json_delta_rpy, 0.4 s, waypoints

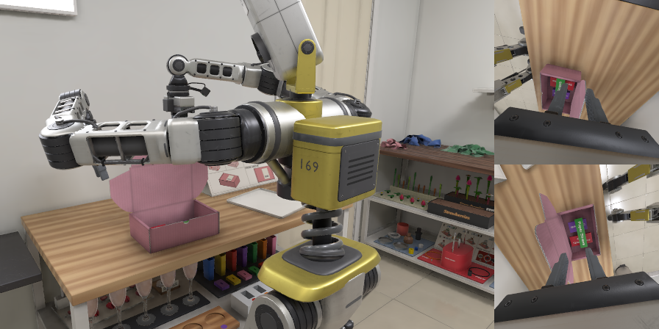R 474 36 312, -1 0 -100, -100 9 1, 34. L 530 262 220, -3 -25 -97, 100 -8 -1, 34. Base. Camera -508 647 505, 72 -65 -24, -67 -74 1

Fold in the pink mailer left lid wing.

{"right": {"position": {"x": 63.9, "y": -13.2, "z": -0.4}, "rotation": {"roll": -0.2, "pitch": 0.0, "yaw": 0.0}}, "left": {"position": {"x": 24.0, "y": -31.5, "z": 3.9}}}
